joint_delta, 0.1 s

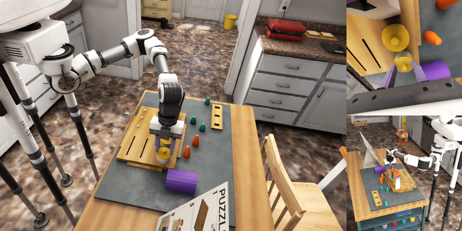R joints -47 103 89 115 73 75 23, 671 -133 78, -1 -21 -98, 100 -1 -1, 42. Torso joints 653. Base. Camera 748 -619 672, -9 75 -66, 98 17 7

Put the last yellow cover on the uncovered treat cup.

R500506491496493509512500
